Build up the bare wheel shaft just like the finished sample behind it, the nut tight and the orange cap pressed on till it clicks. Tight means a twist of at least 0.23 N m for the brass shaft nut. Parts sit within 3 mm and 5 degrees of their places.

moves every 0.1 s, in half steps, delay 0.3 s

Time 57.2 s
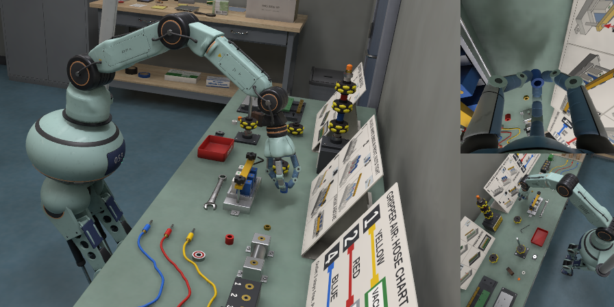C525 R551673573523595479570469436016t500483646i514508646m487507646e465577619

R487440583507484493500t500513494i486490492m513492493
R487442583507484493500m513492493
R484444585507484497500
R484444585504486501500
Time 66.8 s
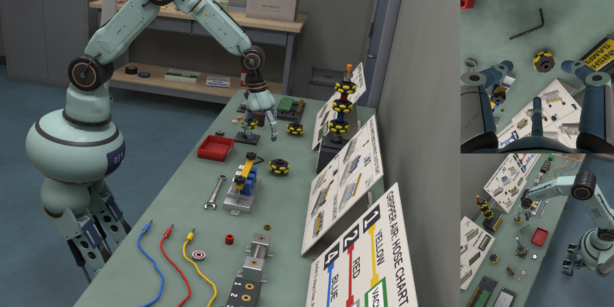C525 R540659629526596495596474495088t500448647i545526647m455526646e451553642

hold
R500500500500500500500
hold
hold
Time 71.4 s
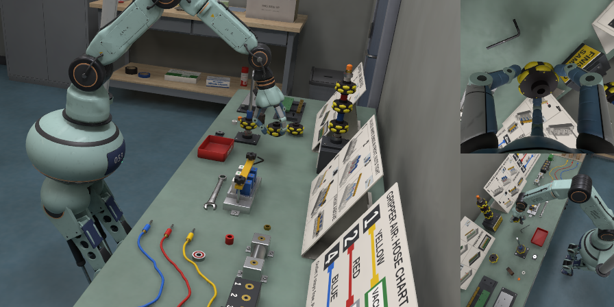C525 R547654642533594497594467495062t500462646i534520646m466520646e451552647

R476420567506498501500
R476420567506498503500
R476420567505500505500
R475424569502500509500
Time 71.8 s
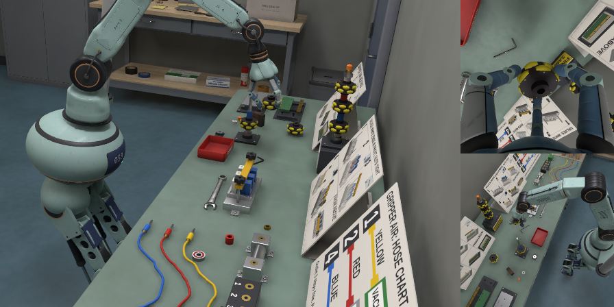C525 R541636656535594499593465494062t500462646i534520646m466520646e440543652

R474426575502498511500
R472432576500500512500
R471444578498500512500
R471458578496500509500
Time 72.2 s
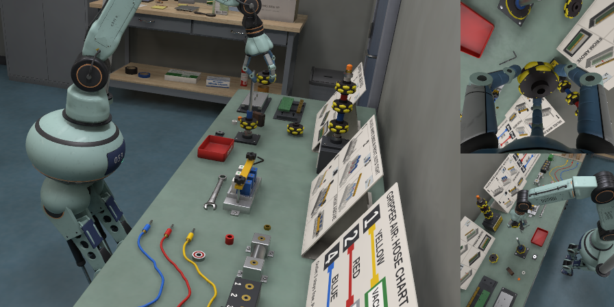C525 R536619671532595502595468493062t500462646i534520646m466520646e432539655

R476482565499500508500
R484502544499500504500
R492506521
hold
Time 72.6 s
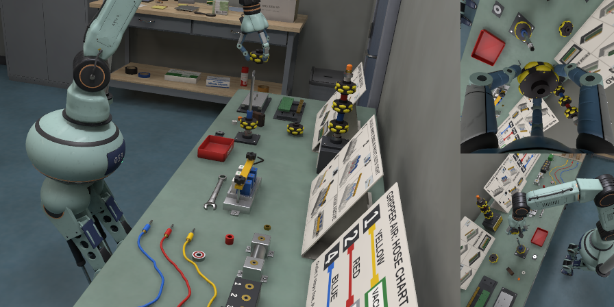C525 R529606688525597500597475494062t500462646i534520646m466520646e431539660

R500500500
hold
R500502500
R500514498500500502500
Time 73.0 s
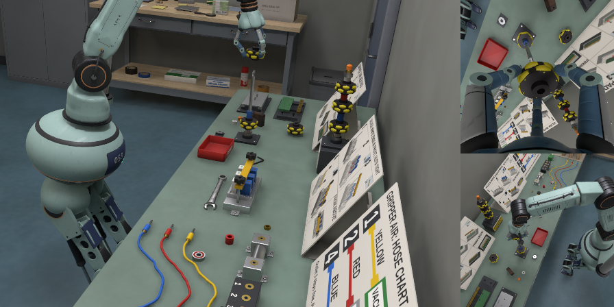C525 R526606694523597500597477494062t500462646i534520646m466520646e431539662

R500526498499500504500
R502532500
R502532500500500502500
R498526500
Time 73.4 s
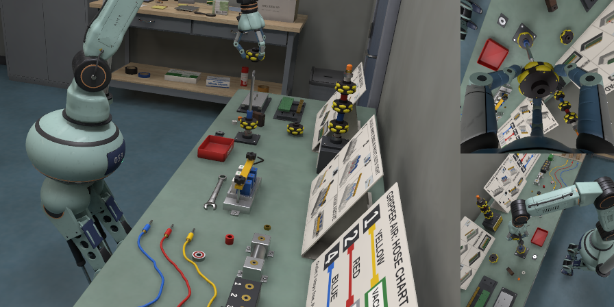C525 R526609693522598500597478494062t500462646i534520646m466520646e432540662

R498520500
R498520500
R500524500
R500526502
